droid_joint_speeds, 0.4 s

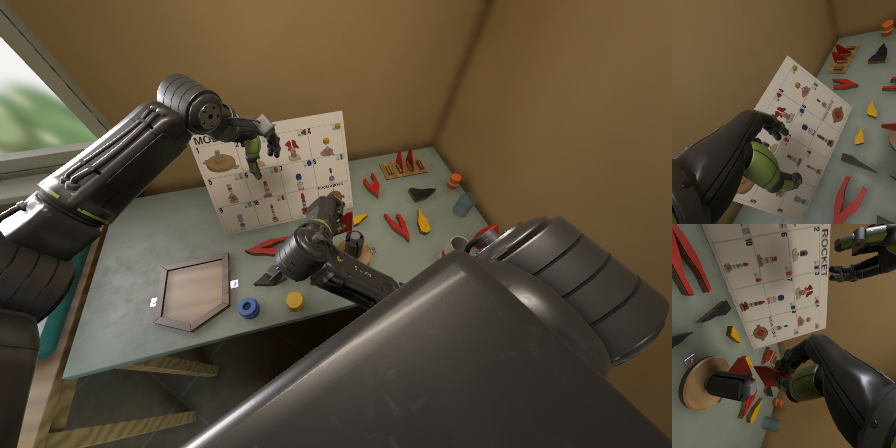R joints 4 10 -37 132 -52 -113 5, 348 -233 183, -6 -67 -74, 98 -17 8, 0, tips 14 40 123, 26 50 125, 6 53 126, -10 43 56, -22 42 51. L joints 80 0 -75 71 65 -65 17, 536 -150 273, -1 0 -100, -62 78 1, 62, tips 15 -8 125, 24 -85 126, 7 -85 126, -10 -40 66, -22 -39 60. Torso joints 478. Base. Camera 82 -41 674, 46 -31 -83, -56 -83 0

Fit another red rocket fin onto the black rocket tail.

[-0.18, -0.16, 0.04, -0.21, -0.17, 0.18, 0.18, 1.00, 0.000, 0.000, 0.000, -0.002, -0.008, -0.006, 0.001, -0.003, -0.003, 0.000, 0.000, 0.000, 0.000, 0.000, 0.000, 0.00, 0.00, 0.00, -0.01, 0.00, 0.00, 0.00, 0.35, 0.000, 0.000, 0.000, 0.000, 0.000, 0.000, 0.000, 0.000, 0.000, 0.000, 0.000, 0.000, 0.000, 0.000, 0.000, 0.001, 0.000, 0.000, 0.000]
